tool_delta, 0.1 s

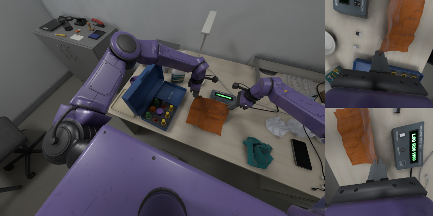R 408 567 312, -19 98 8, 39 0 92, 2. L 212 566 395, 19 98 -8, -39 0 -92, 2. Base. Head 25 62. Camera 697, 0 88 47, 100 0 0

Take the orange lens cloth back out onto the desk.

R499498501499500500503 L501502501502500500498 B500500500
